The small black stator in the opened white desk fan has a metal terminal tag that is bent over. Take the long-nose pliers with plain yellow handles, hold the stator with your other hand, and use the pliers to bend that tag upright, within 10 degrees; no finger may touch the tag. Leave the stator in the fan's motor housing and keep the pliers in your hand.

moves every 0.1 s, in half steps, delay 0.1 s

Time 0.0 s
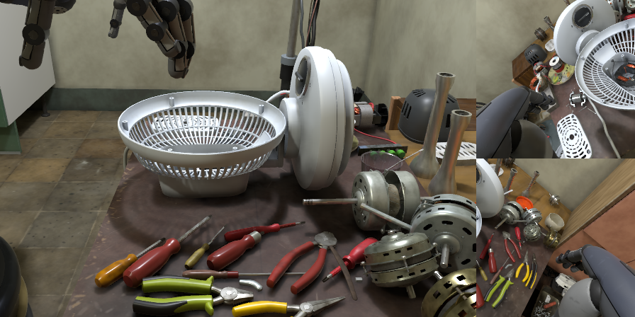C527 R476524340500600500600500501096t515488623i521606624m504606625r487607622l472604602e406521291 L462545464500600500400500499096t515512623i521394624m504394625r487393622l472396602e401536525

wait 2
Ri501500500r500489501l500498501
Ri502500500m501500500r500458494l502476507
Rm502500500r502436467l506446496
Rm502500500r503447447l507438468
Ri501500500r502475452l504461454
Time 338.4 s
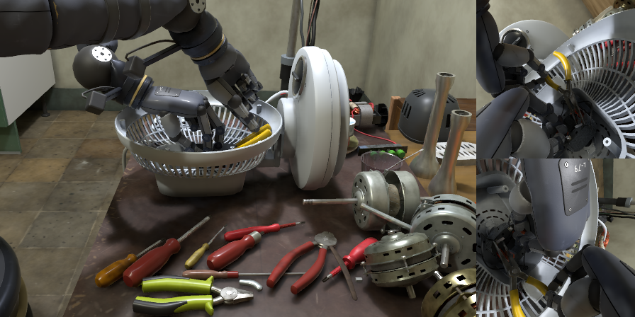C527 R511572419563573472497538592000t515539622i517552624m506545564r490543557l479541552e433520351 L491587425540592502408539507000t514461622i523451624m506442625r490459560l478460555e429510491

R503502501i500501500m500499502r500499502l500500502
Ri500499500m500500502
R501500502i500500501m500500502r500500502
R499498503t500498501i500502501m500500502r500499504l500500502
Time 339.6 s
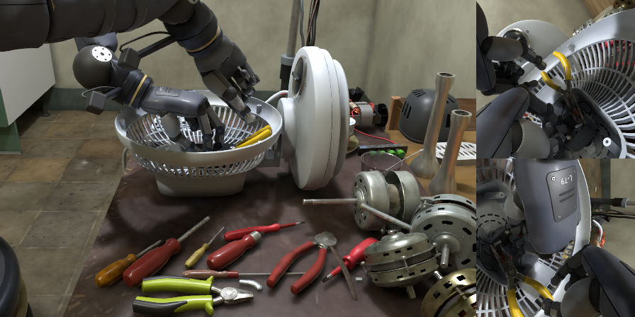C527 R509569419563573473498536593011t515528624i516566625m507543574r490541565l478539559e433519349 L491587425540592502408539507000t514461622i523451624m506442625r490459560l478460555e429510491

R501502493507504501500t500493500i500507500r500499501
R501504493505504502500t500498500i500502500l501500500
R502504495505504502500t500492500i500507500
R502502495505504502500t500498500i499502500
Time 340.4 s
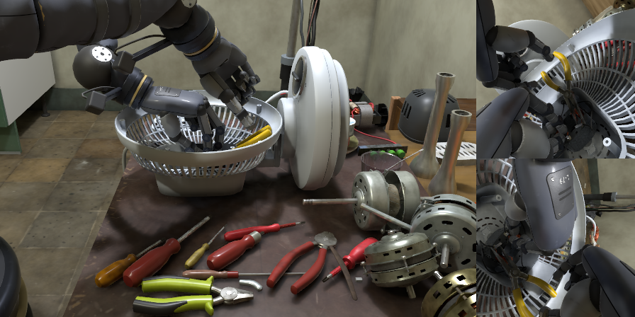C527 R508569417560576476503528596028t515517624i515577626m507544574r490540566l479539559e433520343 L491587425540592502408539507000t514461622i523451624m506442625r490459560l478460555e429510491

R501502493507504501500t500492500i500507500
R501502493505504502500t500499500i500501500
R502502495505504502500t500492500i500508500
R502504495507504501500t500499500i500501500
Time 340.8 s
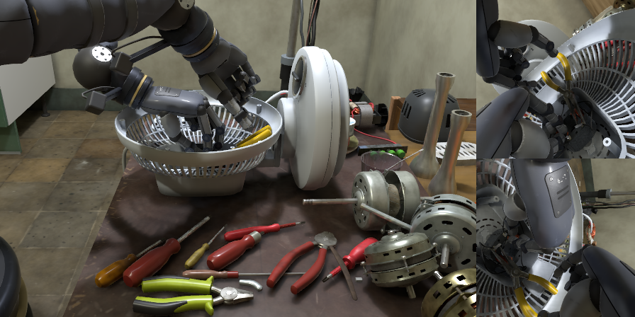C527 R508568415559578478506523597035t515512624i515581626m507544574r490540566l479539559e432521341 L491587425540592502408539507000t514461622i523451624m506442625r490459560l478460555e429510491

R501504493507504501500t500492500i500508500
R501502493504502500500
R502504495504502500500
R504504494505504502500
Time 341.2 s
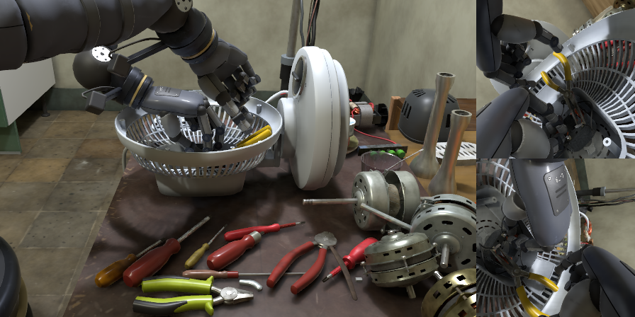C527 R508568414558579480508519598046t515505624i515589626m507544574r490540566l479539559e432522338 L491587425540592502408539507000t514461622i523451624m506442625r490459560l478460555e429510491

R505506496
R506508498
R506510499
R508510499
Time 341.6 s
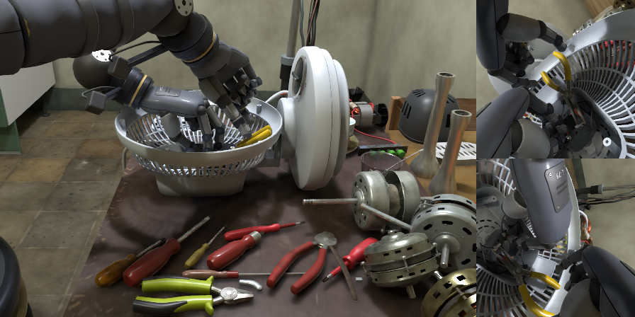C527 R508569413558579480509518598047t515505624i515589626m507544574r490540566l479539559e432523338 L491587425540592502408539507000t514461622i523451624m506442625r490459560l478460555e429510491

R508510499
R507510497
R507510497
R510512498
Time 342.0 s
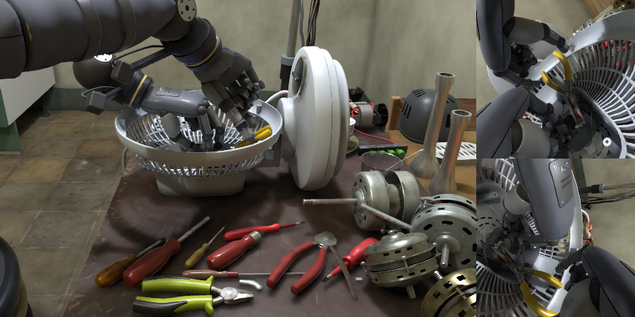C527 R509570412558579480509518598047t515505624i515589626m507544574r490540566l479539559e431523338 L491587425540592502408539507000t514461622i523451624m506442625r490459560l478460555e429510491

R508512499
R508510499
R507510497
hold
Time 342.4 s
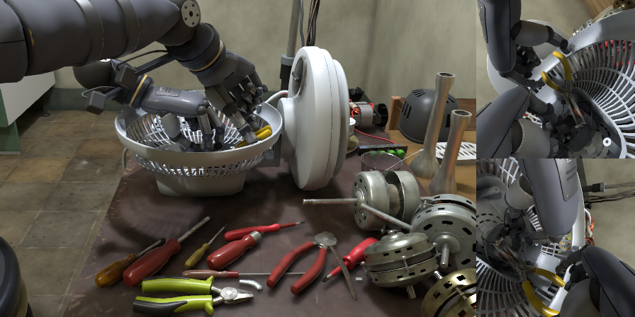C527 R510572412558579480509518598047t515505624i515589626m507544574r490540566l479539559e431524339 L491587425540592502408539507000t514461622i523451624m506442625r490459560l478460555e429510491

R504506500
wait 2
Rt500501500
Rt500505500i500496500
hold
Rt500505500i500496500
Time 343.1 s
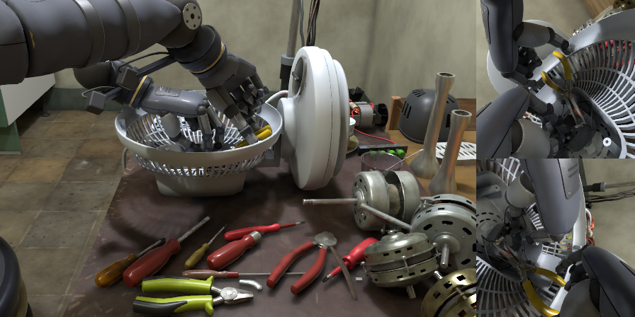C527 R511572412558579480509518598044t515507624i515587626m507544574r490540566l479539559e431524339 L491587425540592502408539507000t514461622i523451624m506442625r490459560l478460555e429510491

Rt500504500i500496500
Rt500499500i500496500
Rt500501500i500498500
R504506498t501506500i501495500m500500498r500500498l500500498
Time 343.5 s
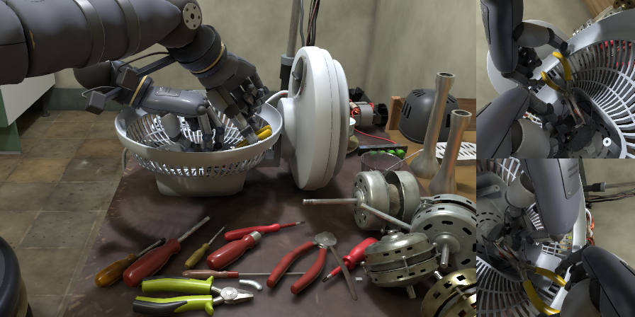C527 R511572412558579480509518598040t515509624i515585626m507544574r490540566l479539559e431524339 L491587425540592502408539507000t514461622i523451624m506442625r490459560l478460555e429510491

Ri501494500m500500497r500500497
Rt501508500i501493500m500500497l501500497
Rt500507500i500493500m500500497r500500497
Ri500493500m500500497r500500497l501501498
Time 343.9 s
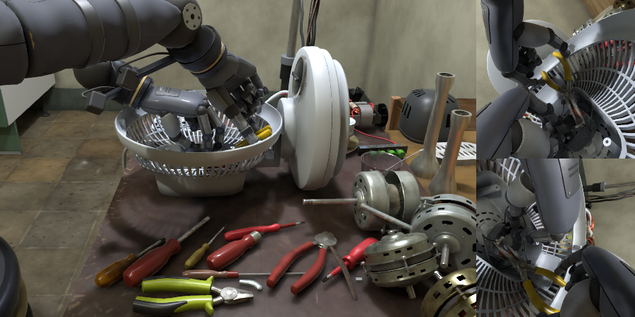C527 R511572412558579480509517598038t515511625i515584626m507544571r490540563l479539557e431524339 L491587425540592502408539507000t514461622i523451624m506442625r490459560l478460555e429510491

Ri500492500m500500497l500500498
Rt501507499m500500497r500500497l500500498
Rt501507499i501493499m500500497l500500498
Ri501493499m500500497r500501498l500501498
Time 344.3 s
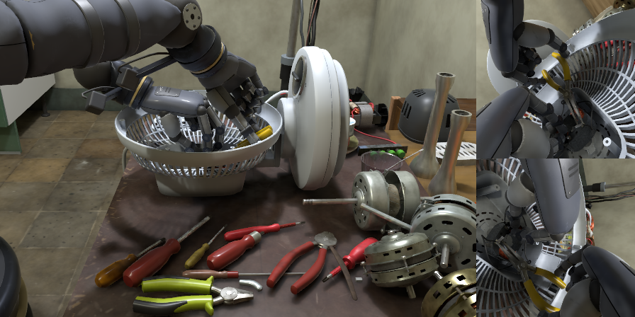C527 R511572412558579480509517598034t515513624i515581626m507544567r490540560l479539554e431524339 L491587425540592502408539507000t514461622i523451624m506442625r490459560l478460555e429510491

Rm500501498
Ri501493500l500501499
Rr499501499l500501499
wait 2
Rt501505500i501495500
Rt500501500i500499500
Rt500499500i500501500
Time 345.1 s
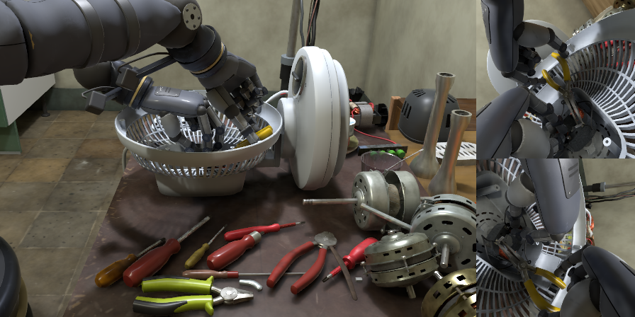C527 R511572412558579480509517598035t515513624i515581625m507545565r490542558l478541552e431524339 L491587425540592502408539507000t514461622i523451624m506442625r490459560l478460555e429510491

Rt500498500i500502500
Rt500497500i500503500
R503504501t500497500i500503500
hold
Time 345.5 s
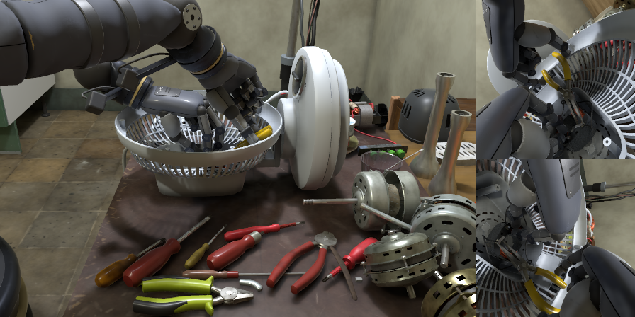C527 R511572412558579480509518598040t514510624i515585625m507545565r490542558l478541552e431524339 L491587425540592502408539507000t514461622i523451624m506442625r490459560l478460555e429510491

hold
Rt500497500i500502500m500499504r500500502l500498502
Rm500500506l501498503
Rm500499507r500499506l500499506
Rm500500505
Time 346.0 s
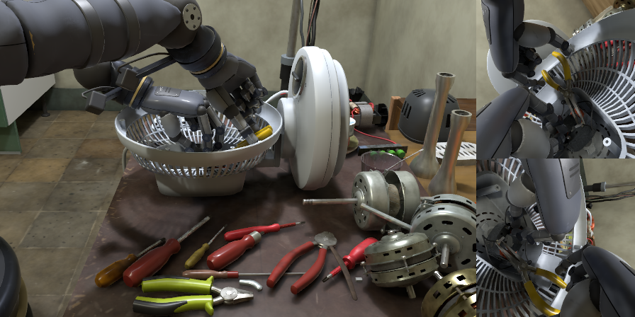C527 R511572412558579480509518598044t515507624i515587625m507544570r490541561l479539555e431524339 L491587425540592502408539507000t514461622i523451624m506442625r490459560l478460555e429510491

Rm500500504r500499505l500500503
R503504501500502500500r500500502l501500502
R503504501498504501500r500500502
R503504503494504502500
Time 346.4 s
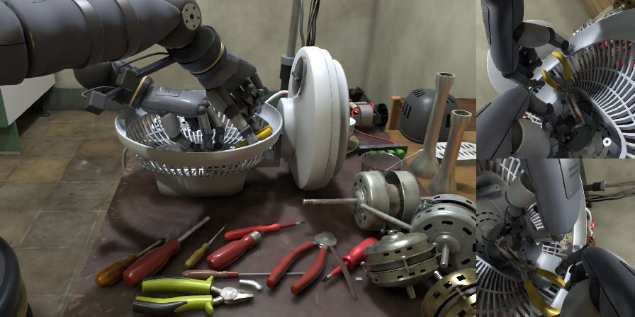C527 R511572412557579479511518598044t514506624i515587625m507544574r490540565l479539559e432524339 L491587425540592502408539507000t514461622i523451624m506442625r490459560l478460555e429510491

R505504502492506501500
R503506503490506502500
R503504503490506502500
R503504503490506502500
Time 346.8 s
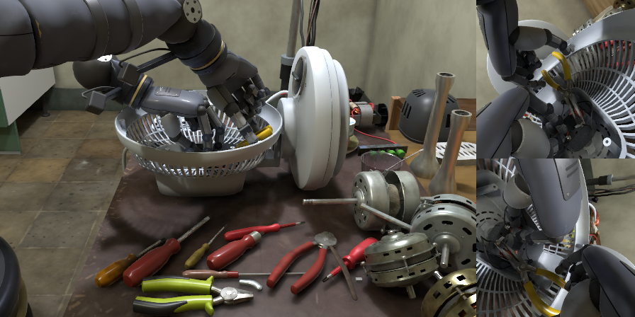C527 R511573412555578472514525596044t514506624i515587625m507544574r490540566l479539559e432522343 L491587425540592502408539507000t514461622i523451624m506442625r490459560l478460555e429510491

R503504503489508500500
R503506503490508502500
R503504503492506501500
R503504503494504501500
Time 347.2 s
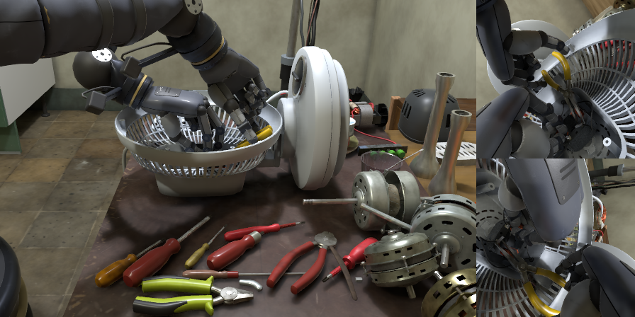C527 R511573412553576463519531593044t514506624i515587625m507544574r490540566l479539559e433521347 L491587425540592502408539507000t514461622i523451624m506442625r490459560l478460555e429510491

R503504503496502502500
hold
hold
R502504499
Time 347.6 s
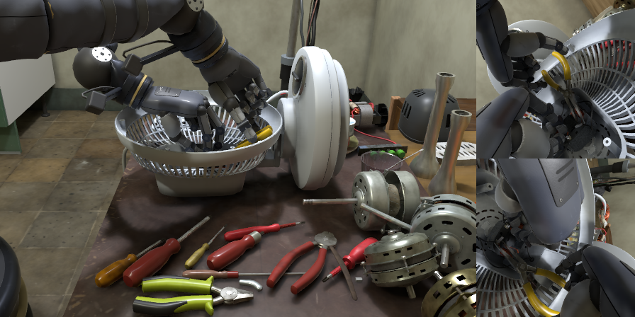C527 R511573413553576462520533592044t514506624i515587625m507544574r490540566l479539559e433521349 L491587425540592502408539507000t514461622i523451624m506442625r490459560l478460555e429510491

R501504497502500499500
R501504497504498498500
R501504497
hold
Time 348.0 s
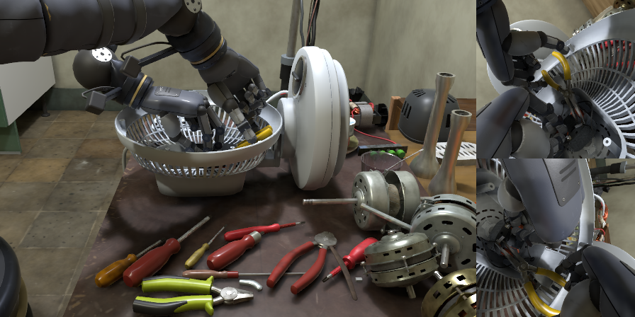C527 R511572412554576463519531593044t514506624i515587625m507544574r490540566l479539559e433521347 L491587425540592502408539507000t514461622i523451624m506442625r490459560l478460555e429510491

hold
Rt500504500i500496500
Rt500505500i500495500
hold
Rt500504500i500501500
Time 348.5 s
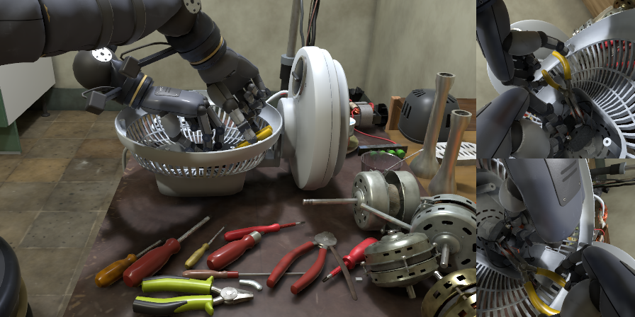C527 R511573412554576463519531593039t515510624i515583625m507544574r490540566l479539559e433521347 L491587425540592502408539507000t514461622i523451624m506442625r490459560l478460555e429510491

Rt500504500
Rt501500500i501498500
Rt501504500i501493500m500500498r500500499l500500499
Rt501504500m500500497r500500497l500500497
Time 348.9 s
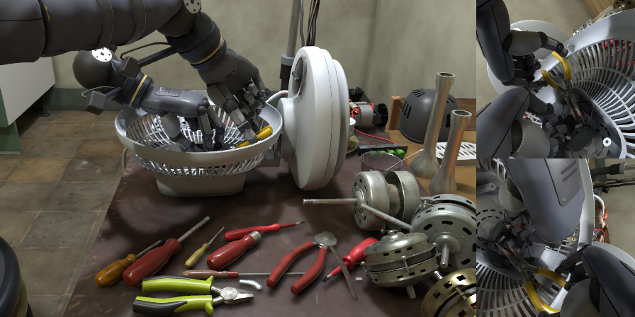C527 R511572412554576463519531593037t515511624i515583625m507544574r490540566l479539559e433521347 L491587425540592502408539507000t514461622i523451624m506442625r490459560l478460555e429510491

Rt500505500i500493500
Rt500506500m500500497r500500497
Ri500494500m500500497r500500497l501501498
Rm500500497l501501498
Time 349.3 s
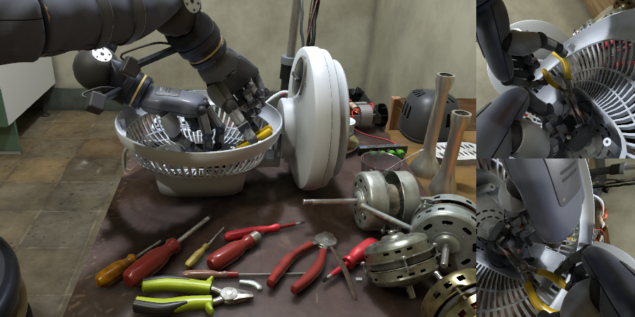C527 R511572412554576463519531593035t515513624i515581626m507544570r490540562l479540556e433521347 L491587425540592502408539507000t514461622i523451624m506442625r490459560l478460555e429510491

Rm500500497r500501498l500501498
Rr500501498
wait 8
R504506500
hold
hold
Rt500504500i501496500
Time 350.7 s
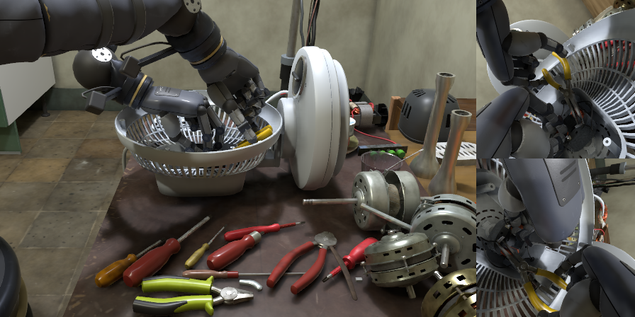C527 R511572412554576463519531593035t515513625i515581626m507544567r490541559l478541554e433521347 L491587425540592502408539507000t514461622i523451624m506442625r490459560l478460555e429510491

Rt500501500i500499500
Rt500499500i500501500
Rt500498500i500502500
Rt500497500i500503500
hold
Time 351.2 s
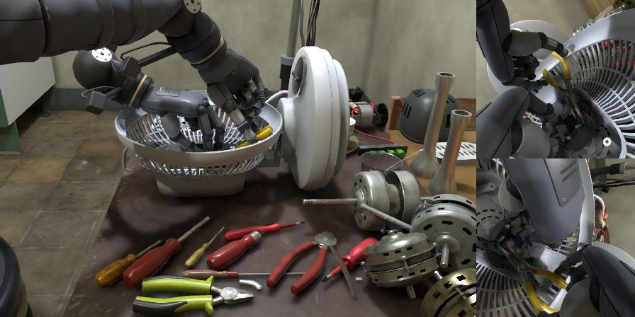C527 R511573412554576463519531593039t515510625i515583626m507544567r490541559l478541554e433521347 L491587425540592502408539507000t514461622i523451624m506442625r490459560l478460555e429510491

Rt500496500i500504500
Rm500500504r500500502l500499502
Rm500499505r500500503l501498503
Rm500500505r500500504
Rm500500504l501499503
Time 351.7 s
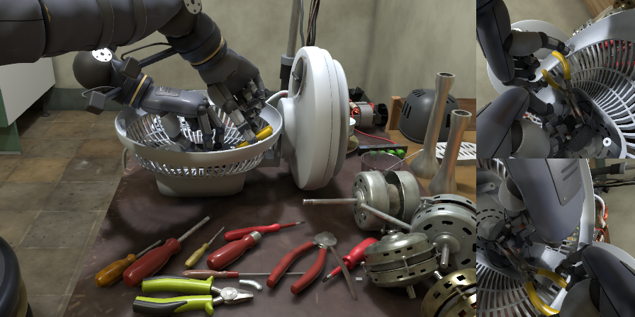C527 R511573412554576463519531593044t515507625i515587626m507543571r490541562l478539556e433521347 L491587425540592502408539507000t514461622i523451624m506442625r490459560l478460555e429510491

R503502501r500500502
R501500502r500500502
R497496503l500500501
R494494502
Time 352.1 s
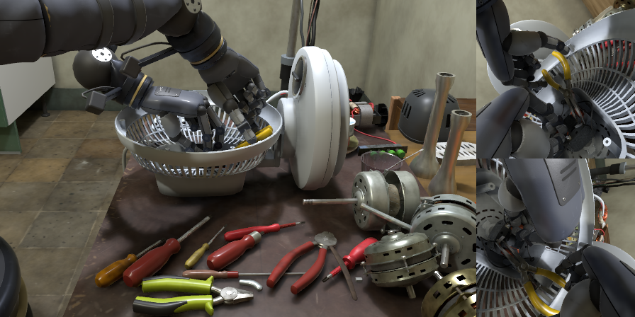C527 R510572413554576463519531593044t515506625i515587626m507544574r490541565l479539559e433521347 L491587425540592502408539507000t514461622i523451624m506442625r490459560l478460555e429510491

R494494502r500499501e503486497
R495494504t500503500i500498500
R495494504t500504500i500497500l500501500
R494494502501500502500t500502500i500499500
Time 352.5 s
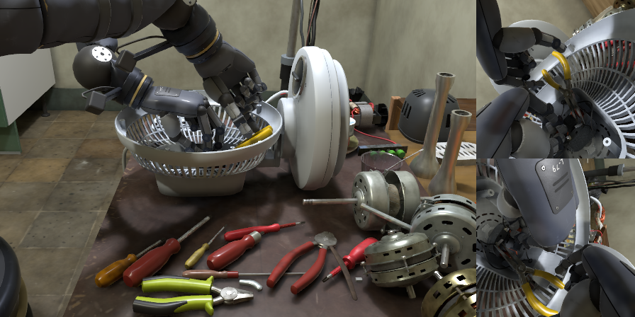C527 R509570413554576463519531593043t515507625i515586626m507544574r490540566l479538559e433518346 L491587425540592502408539507000t514461622i523451624m506442625r490459560l478460555e429510491

R497496499503502503500t500503500i500497500
R498500496506502504500
R500502496509504505500t500509500i501491500m500500498r500500498l501500499
R501502493509504505500t500503500i500496500m499500500r500500501l501500500
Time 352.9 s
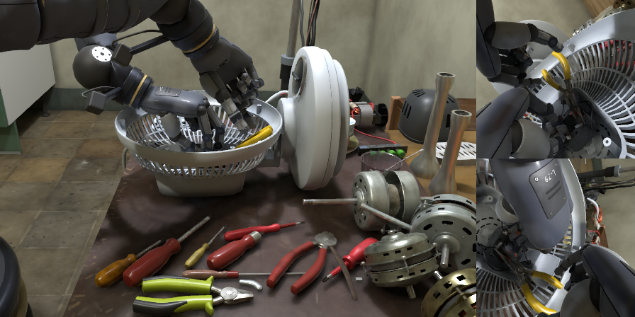C527 R507569413552578465520529594038t515511625i515583626m507544574r490540566l478539559e433519344 L491587425540592502408539507000t514461622i523451624m506442625r490459560l478460555e429510491

R501504493509504505500t500503500i500496500r500500501
R499504494510504504500t500503500i500495500m500500501r500500501l500500501
R499504492511506506500
R501504491509506507500t500504500i500494500
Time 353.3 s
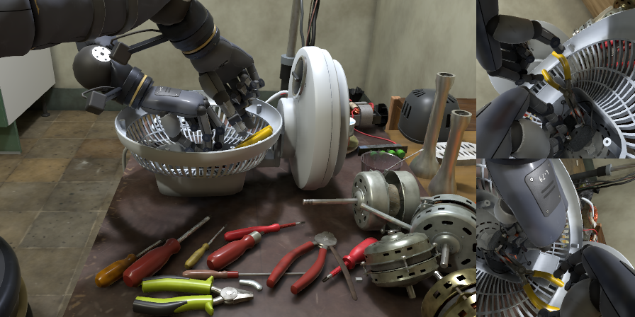C527 R507569412549582469522522595029t515516625i515576626m506544574r490540566l479539559e432520340 L491587425540592502408539507000t514461622i523451624m506442625r490459560l478460555e429510491

R501504493509504505500t500504500
R501504493509504505500t500504500i500495500
R501504491510506504500t500505500
R501504491510506504500t500505500i500495500
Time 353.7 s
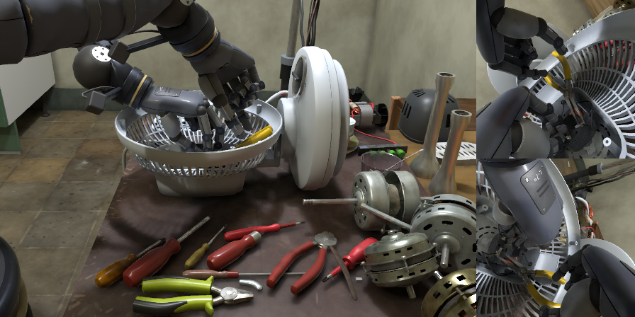C527 R506569410544586473525517595022t515520625i515571626m506544574r490540566l479539559e432521337 L491587425540592502408539507000t514461622i523451624m506442625r490459560l478460555e429510491

R501504493509504505500t500505500
R501504493509504507500t500501499i500497499
R501506493509504507500t500507498i500492498m500500499r500500499l500500499
R501506493509504505500t500502500i500499500m500500501r500501500l500499500
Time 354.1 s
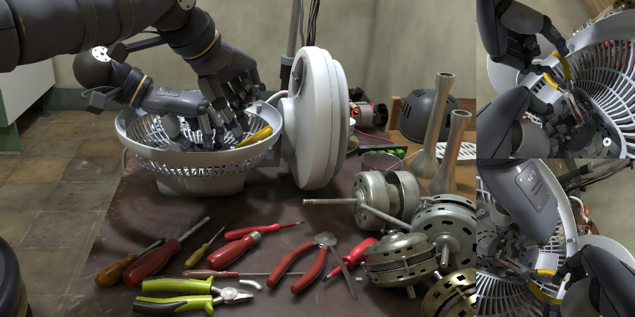C527 R506569408540589478528510595015t515525624i516566625m506544574r490540566l479539559e431522335 L491587425540592502408539507000t514461622i523451624m506442625r490459560l478460555e429510491

R505506496t500505499i500495499m499500500r500500499l500500499
R505508496503502501500t500510498i501491497m500500497r500500497l500500498
R507510497t500499500i500502500m500500501r500500501l500500501
R507512497i499506501m500500501r500500501
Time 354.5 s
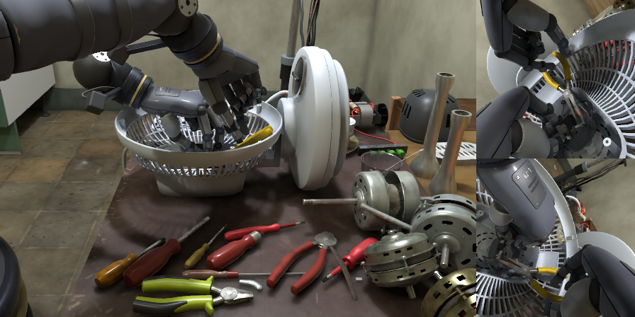C527 R506570407539590481530507595003t515533623i516558623m506544572r490540564l478539558e431523334 L491587425540592502408539507000t514461622i523451624m506442625r490459560l478460555e429510491

R508512499
R508512499
R508510499t500499501
R507510497
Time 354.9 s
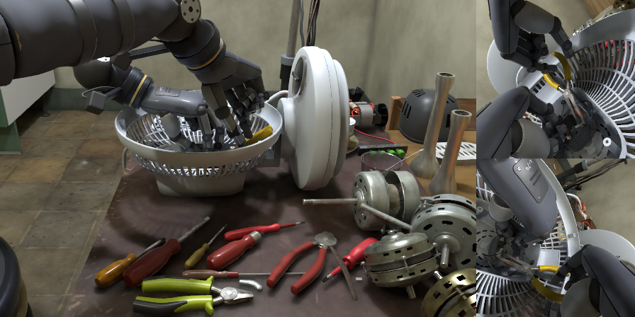C527 R507571407539590481530508595013t515527624i515566625m506544574r490540566l478539560e431524334 L491587425540592502408539507000t514461622i523451624m506442625r490459560l478460555e429510491

R507510497
R508512499
R506510499
R506506499
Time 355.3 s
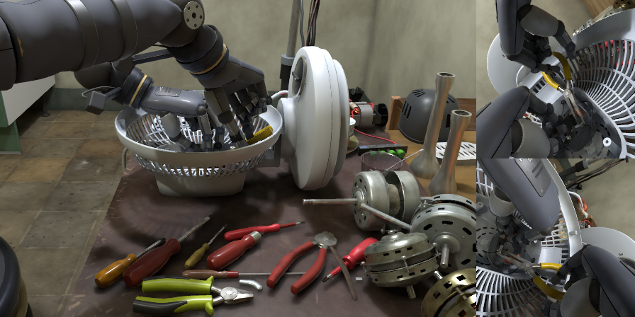C527 R508573406539590481530508595013t515527625i515566625m506544574r490540566l478539560e431525335 L491587425540592502408539507000t514461622i523451624m506442625r490459560l478460555e429510491

hold
hold
R503504501
Rt500506500i500497501
hold
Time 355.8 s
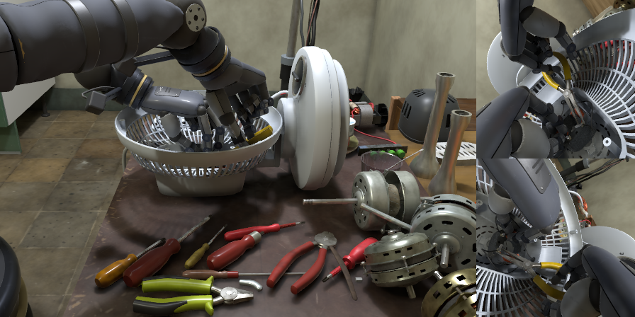C527 R508573406539590481530507595012t515528625i515566625m506544574r490540566l478539560e431525335 L491587425540592502408539507000t514461622i523451624m506442625r490459560l478460555e429510491

Rt500506500i500495500
Rt500506500i501493500
Rt500505500i501493500
Rt500505500i501494500
